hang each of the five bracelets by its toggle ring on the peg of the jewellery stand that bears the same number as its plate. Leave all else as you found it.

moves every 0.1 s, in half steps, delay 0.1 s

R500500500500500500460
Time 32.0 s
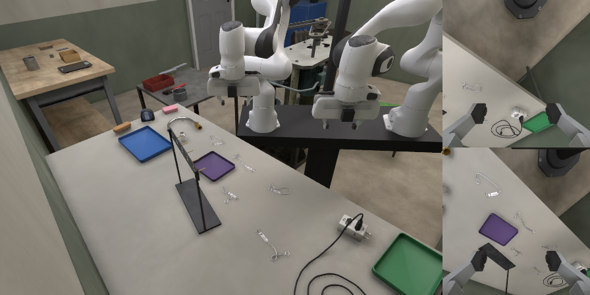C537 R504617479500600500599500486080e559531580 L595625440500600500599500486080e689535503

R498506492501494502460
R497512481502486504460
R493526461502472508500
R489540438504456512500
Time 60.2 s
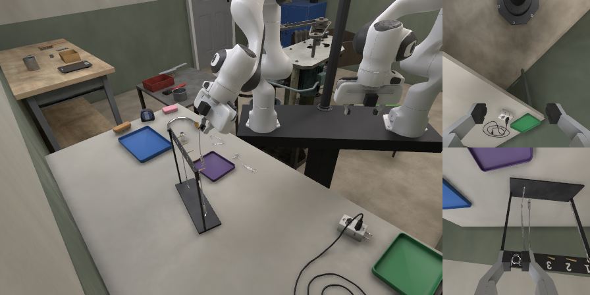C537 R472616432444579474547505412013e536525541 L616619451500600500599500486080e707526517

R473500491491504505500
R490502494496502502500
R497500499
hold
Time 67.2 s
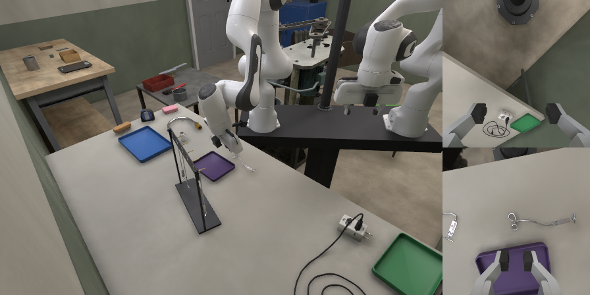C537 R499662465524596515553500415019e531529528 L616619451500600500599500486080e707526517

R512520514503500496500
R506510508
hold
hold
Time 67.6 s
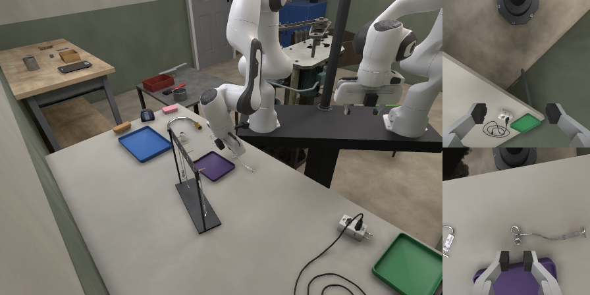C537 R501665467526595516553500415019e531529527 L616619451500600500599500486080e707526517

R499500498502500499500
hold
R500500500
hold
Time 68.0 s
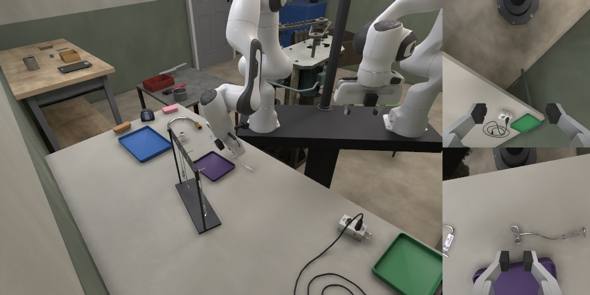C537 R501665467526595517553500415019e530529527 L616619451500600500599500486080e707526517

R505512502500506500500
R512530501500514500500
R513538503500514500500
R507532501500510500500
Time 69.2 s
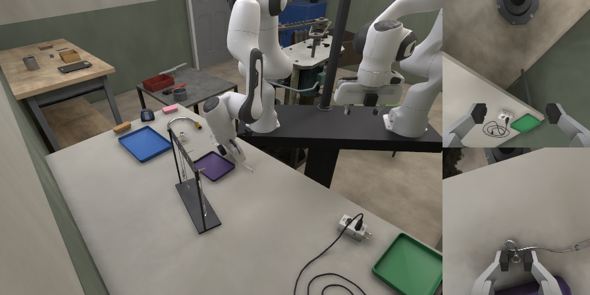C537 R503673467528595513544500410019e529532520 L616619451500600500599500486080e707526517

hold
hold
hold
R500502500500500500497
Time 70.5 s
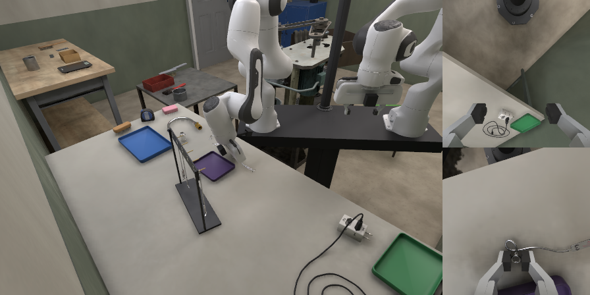C537 R503673467528595513543500410013e529531522 L616619451500600500599500486080e707526517

R498442496495500512500
R496414493491498518500
R498394492489498522500
R497382490488500524500
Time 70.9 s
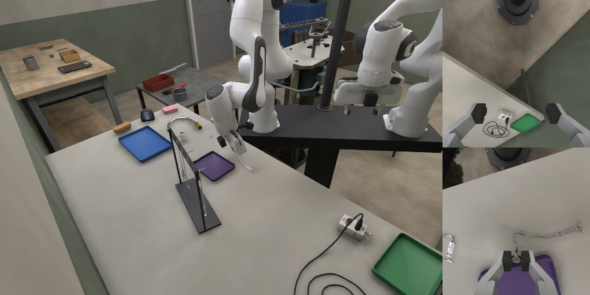C537 R503658466517598508544500410013e535525540 L616619451500600500599500486080e707526517

R495380489488500529500
R491390478486500530500
R487404462486500530500
R478428439486500530500
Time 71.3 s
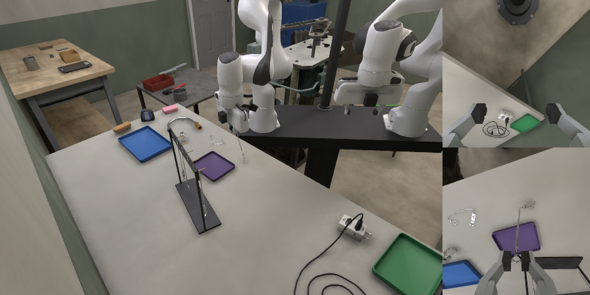C537 R502635463498600499544500410013e542525558 L616618451500600500599500486080e707526517

R473448420486498530500
R469466404486498530500
R465474392484500531500
R463480388484500531500
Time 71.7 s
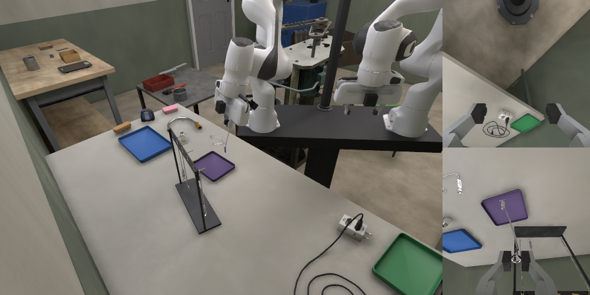C537 R495622444473596487544500410013e543524550 L616619451500600500599500486080e707526517

R463480388484498531500
R462482394484498531500
R460484404483498529500
R457490421486498525500
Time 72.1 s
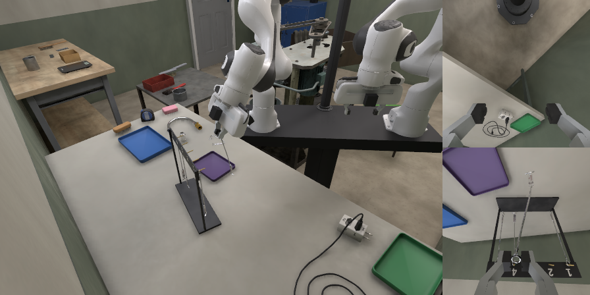C537 R487617421453585478544501410013e536527534 L616619451500600500599500486080e707526517

R458494440490498521500
R468498463492498515500
R477502480
R486502494497500504500
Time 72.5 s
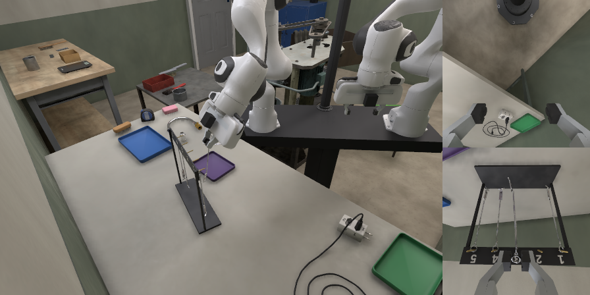C537 R479615409442576472544500410013e532529526 L616619451500600500599500486080e707526517

hold
R500500500
hold
hold
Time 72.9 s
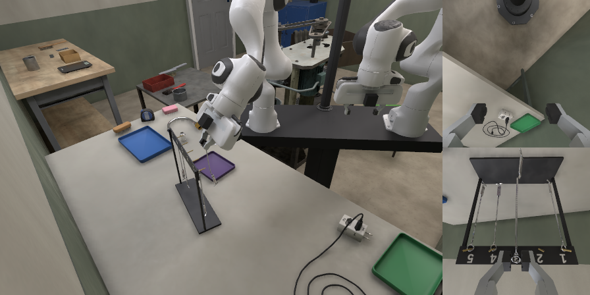C537 R478615409441576471544500410013e532529526 L616619451500600500599500486080e707526517

hold
hold
hold
hold
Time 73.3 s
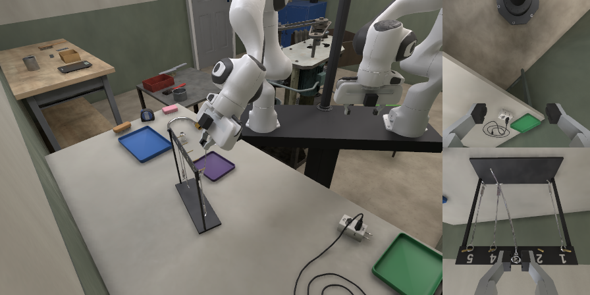C537 R478615409441576471544500410013e532529526 L616619451500600500599500486080e707526517

hold
hold
hold
hold
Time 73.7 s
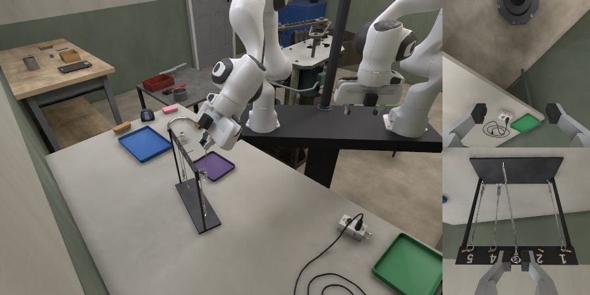C537 R478615409441576471544500410013e532529526 L616619451500600500599500486080e707526517

hold
hold
hold
hold
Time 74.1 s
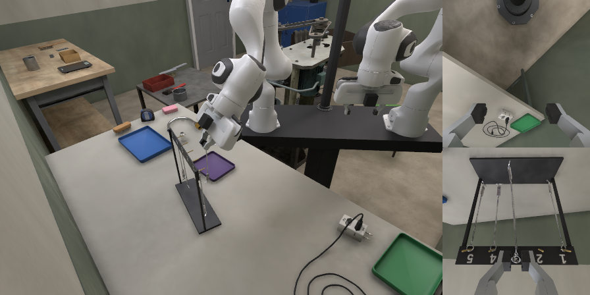C537 R478615409441576471544500410013e532529526 L616619451500600500599500486080e707526517

hold
hold
hold
hold
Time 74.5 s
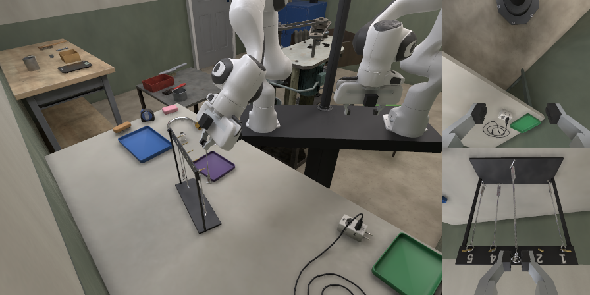C537 R478615409441576471544500410013e532529526 L616619451500600500599500486080e707526517

hold
hold
hold
hold
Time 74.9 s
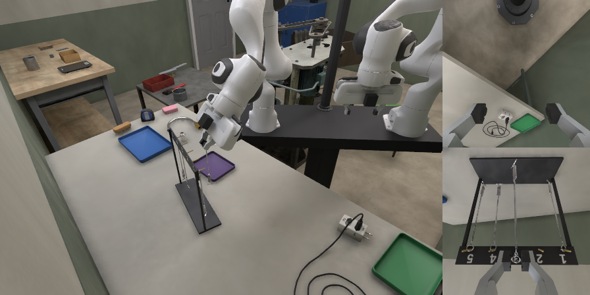C537 R478615409441576471544500410013e532529526 L616619451500600500599500486080e707526517

hold
hold
hold
hold
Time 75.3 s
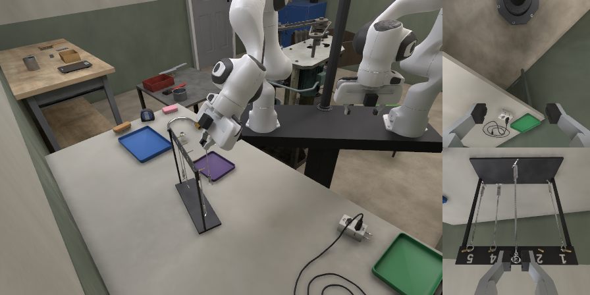C537 R478615409441576471544500410013e532529526 L616619451500600500599500486080e707526517

R494504496
R486506494
R478510491
R477510489500498500500
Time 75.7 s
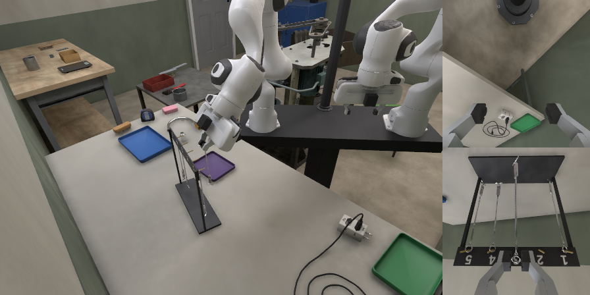C537 R476616408441576471544500410013e530530524 L616619451500600500599500486080e707526517

R478508489
R478506489
R479504490
R482506491
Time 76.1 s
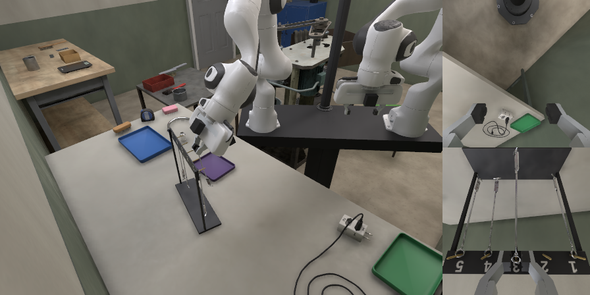C537 R471618405441576471545501411013e528532521 L616619451500600500599500486080e707526517

R486504494
R491502496
hold
R499500498
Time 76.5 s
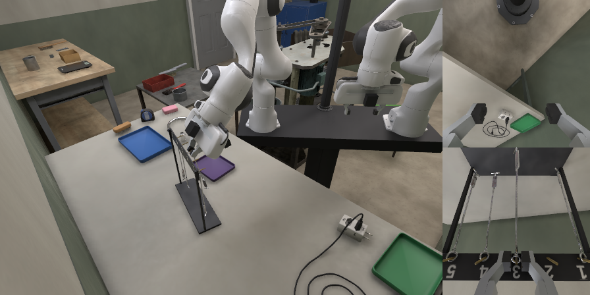C537 R468619404441576471545500411013e527533520 L616619451500600500599500486080e707526517

hold
hold
R500500500500500500515
hold
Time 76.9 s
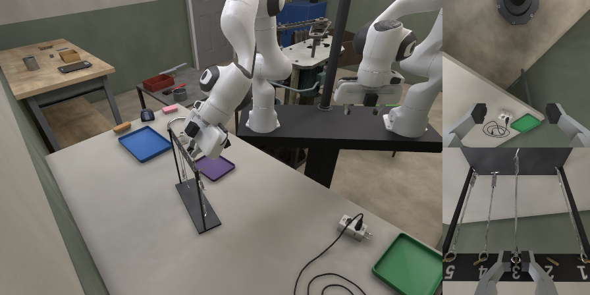C537 R468619404441576471545500411013e527533520 L616619451500600500599500486080e707526517

hold
hold
hold
hold
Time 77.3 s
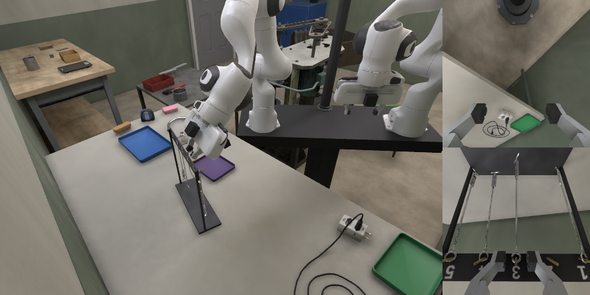C537 R468619404441576471545500411028e527533520 L616619451500600500599500486080e707526517

hold
hold
R506498504
R513492509500500500495
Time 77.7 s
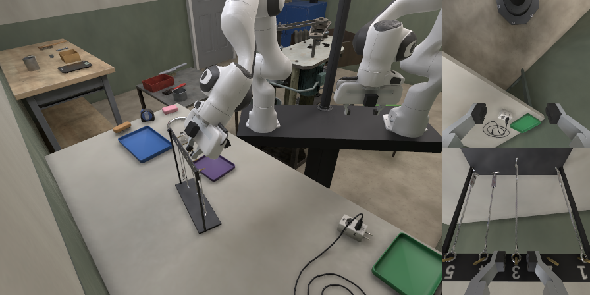C537 R468619404441576471545500411028e527533520 L616619451500600500599500486080e707526517

R524486517
R531488525503498496500
R530500545511496490496
R523512567520494486500
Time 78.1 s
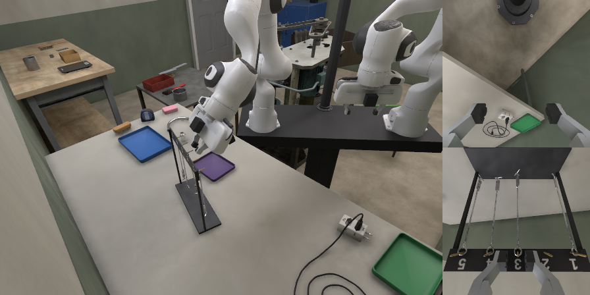C537 R474617409443577471546501411019e531530526 L616619451500600500599500486080e707526517

R513532588528490479500
R506550600533488472500
R498560611536486466500
R497560614538484465500
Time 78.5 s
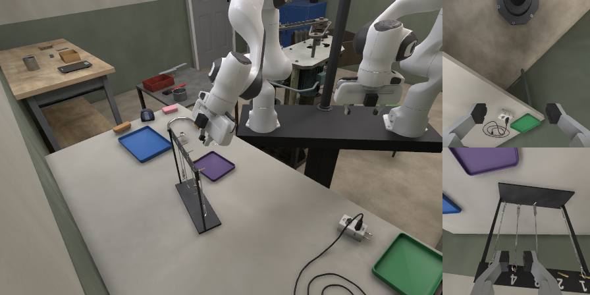C537 R476625429459590485554511417019e534527534 L616619451500600500599500486080e707526517

R496560616536484464500
R498562615535484462500
R498560615534482460500
R497560614532482461500
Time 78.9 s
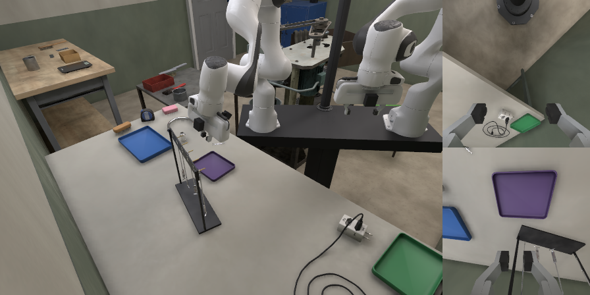C537 R476638454486599507569514429019e534526538 L616619451500600500599500486080e707526517

R497560614528484463500
R496556607525488465500
R497552600519490472500
R498548593514492479500
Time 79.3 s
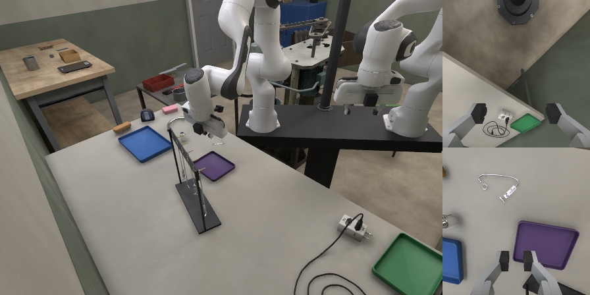C537 R475649475508597524579508439019e530527537 L616619451500600500599500486080e707526517

R498544589512494485500
R496542581510496488500
R496538572506498490500
R497532560504498491500
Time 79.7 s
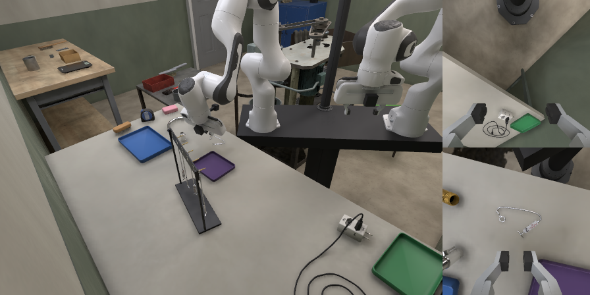C537 R474660496520592533583502444019e525528536 L616619451500600500599500486080e707526517

R499522541504498495500
R500514527504498498500
hold
hold
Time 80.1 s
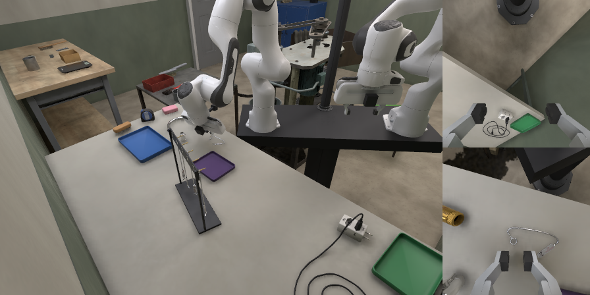C537 R474664505523591536584500446019e524528536 L616619451500600500599500486080e707526517

R500500500500500500500
hold
R501504502500496500500
R501518506500478500500
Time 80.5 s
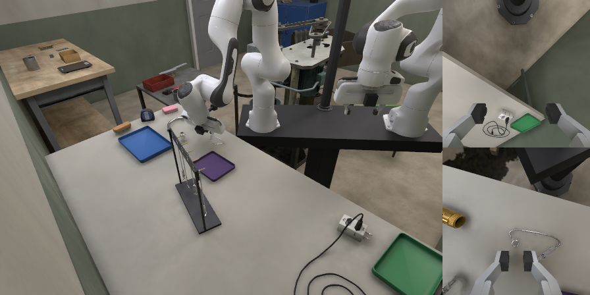C537 R474665505523591536584500446019e523528536 L616619451500600500599500486080e707526517

R502532513500460500500
R504536512500464500500
R504530507500478500500
R502520504
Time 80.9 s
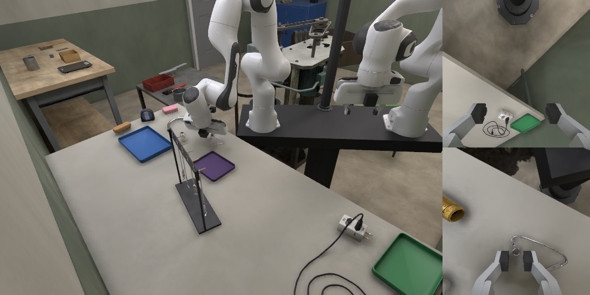C537 R474670507515591540594500465019e521529533 L616619451500600500599500486080e707526517

R501510502
R500504500
R500504500500500500495
hold
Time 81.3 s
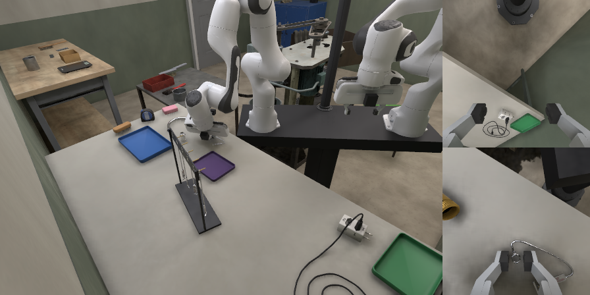C537 R475673507513590540595500469019e520530531 L616619451500600500599500486080e707526517

hold
hold
hold
R500502500500500500496
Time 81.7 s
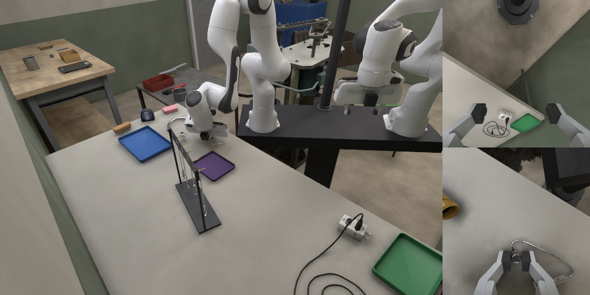C537 R475673507513590540595500469014e520530531 L616619451500600500599500486080e707526517

hold
R500502500500500500496
R500502500500500500505
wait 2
R500494500
R500484500499502503500
R500460496495504507500
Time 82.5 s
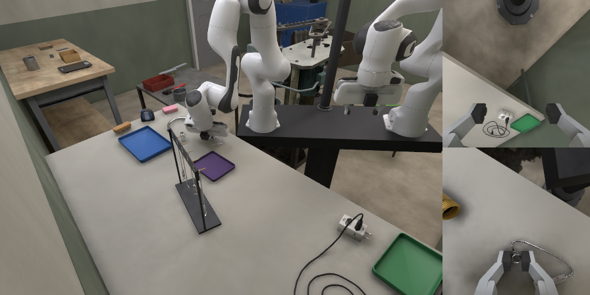C537 R475672507513591540595501468013e521530533 L616619451500600500599500486080e707526517

R501436493491508513500
R501412488486512521500
R503396485483516524500e598480596
R503386483480518526500
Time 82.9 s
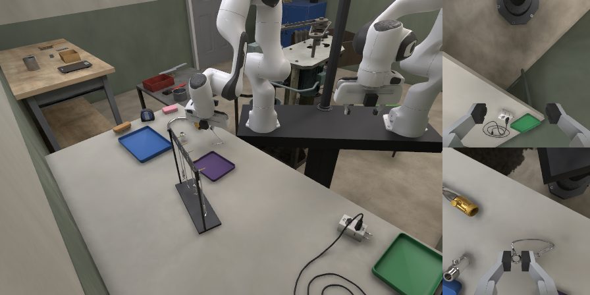C537 R475653505502596529591511460013e537525550 L616619451500600500599500486080e707526517

R502386481479520529500
R503396471478520527500
R507410456479518524500
R508432437480514519500
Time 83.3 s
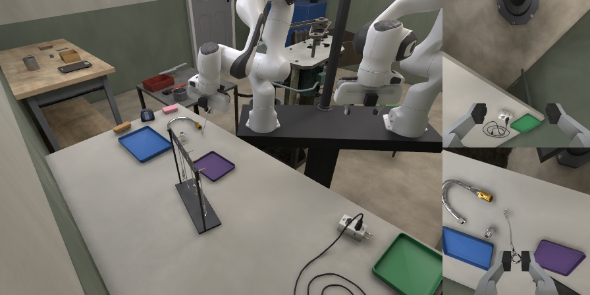C537 R476631498484598514580521444013e557527568 L616618451500600500599500486080e707526517

R510454419481512516500
R513474402483512515500
R515486393485512514500
R515490389484510513500
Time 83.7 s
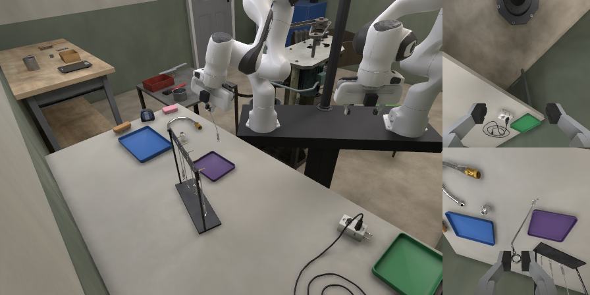C537 R479623478473596504571522433013e556526564 L616619451500600500599500486080e707526517

R514490387482508514500
R515488389482508514500
R517490388482510514500
R515490389481510512500
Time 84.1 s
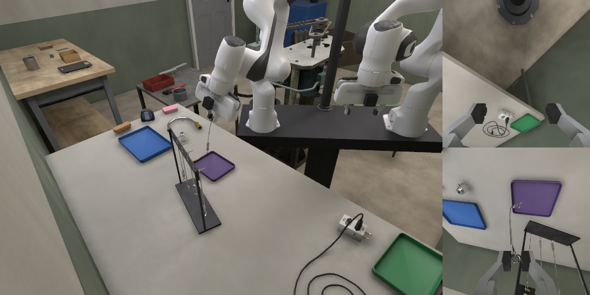C537 R483621453464593495563520425013e550525551 L616619451500600500599500486080e707526517

R514490387481508512500
R515488389480508513500
R515488389480508513500
R515490389481508512500
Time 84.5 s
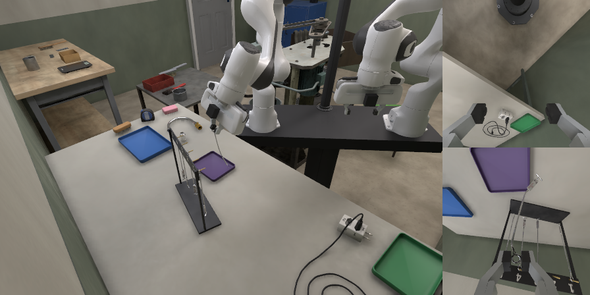C537 R486618429455588485555514418013e541525539 L616619451500600500599500486080e707526517

R514490390481508512500
R506492396479508511500
R496492408479508511500
R484496429480506510500
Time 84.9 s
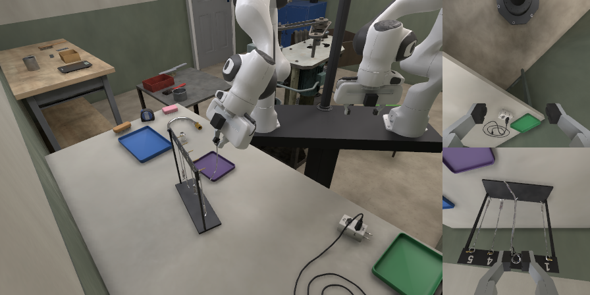C537 R488616406447581477548506412013e531530525 L616619451500600500599500486080e707526517

R478498448484504508500
R476500470488504506500
R479502486492502506500
R487500497
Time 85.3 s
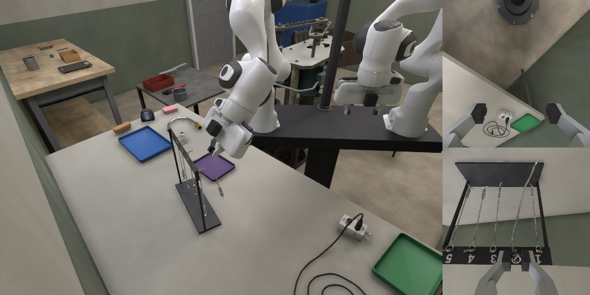C537 R484615398442576471545500411013e527532520 L616619451500600500599500486080e707526517

hold
hold
R500500500
hold
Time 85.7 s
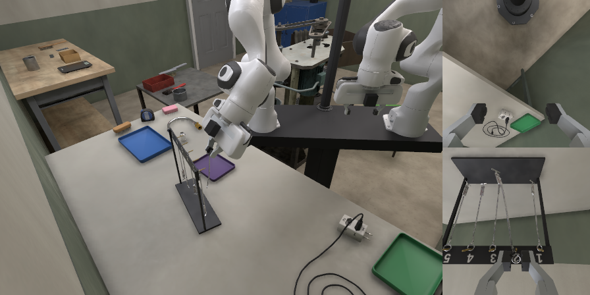C537 R483615398441575471545500411013e527532520 L616619451500600500599500486080e707526517

R496502497
R489506497
R482510491
R476510488
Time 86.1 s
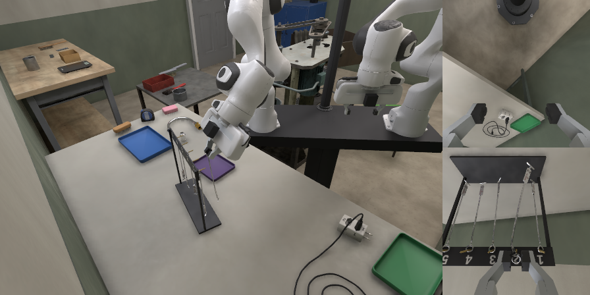C537 R481616397441575471545500411013e526533519 L616619451500600500599500486080e707526517

R476510488500498500500
R475506490
R478504491
R481504489
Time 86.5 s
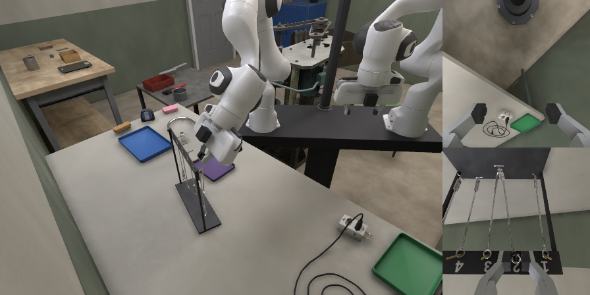C537 R476618395442576470546500411013e523535516 L616619451500600500599500486080e707526517

R485504492
R490504494
R494502496
hold
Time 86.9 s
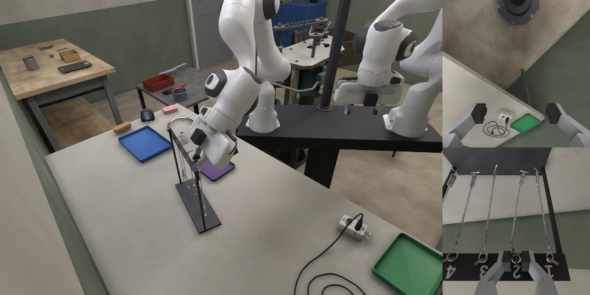C537 R473619393442576470546500411013e521537515 L616619451500600500599500486080e707526517

hold
hold
hold
R500500500500500500515
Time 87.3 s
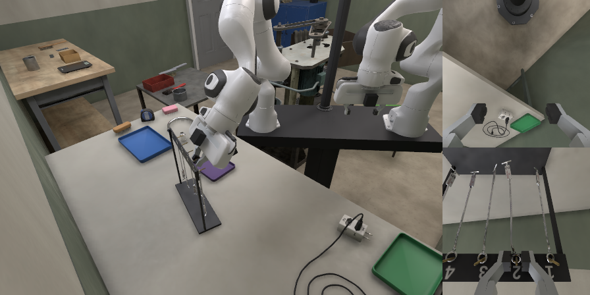C537 R473619393442575470546500411013e521537515 L616619451500600500599500486080e707526517

hold
hold
hold
hold
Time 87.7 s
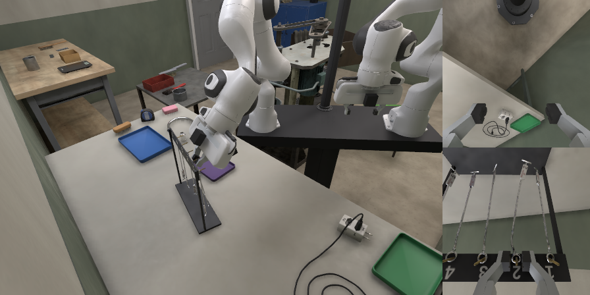C537 R473619393442575470546500411028e521537515 L616619451500600500599500486080e707526517

hold
hold
hold
R508496503
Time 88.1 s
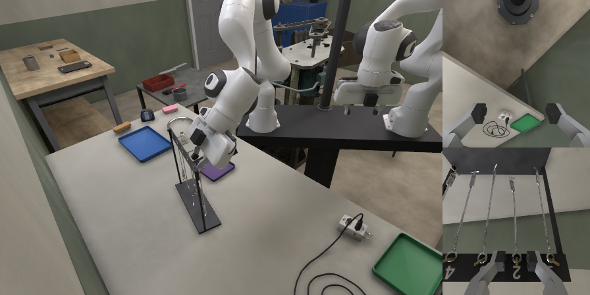C537 R473619393442575470546500411028e521537515 L616619451500600500599500486080e707526517

R517490507
R530480514
R540474522500500500540
R555468528500500500540
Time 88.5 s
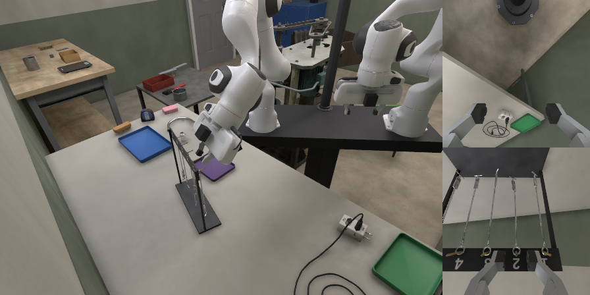C537 R479615396442575470546500411028e525533519 L616619451500600500599500486080e707526517

R563462531500500500540
R566458534502502499540
R565456534502502499526
R551466526
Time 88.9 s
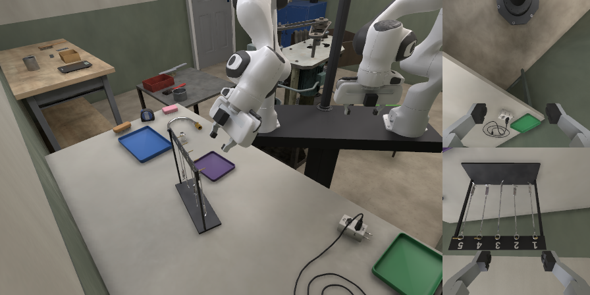C537 R494606404442575470546500411080e536528529 L616619451500600500599500486080e707526517

R531478518
R514492506
R505496502
hold
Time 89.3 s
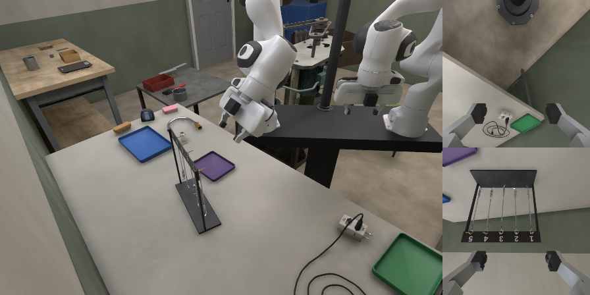C537 R498603406442575470545500411080e539527532 L616619451500600500599500486080e707526517

hold
R500500500
hold
hold
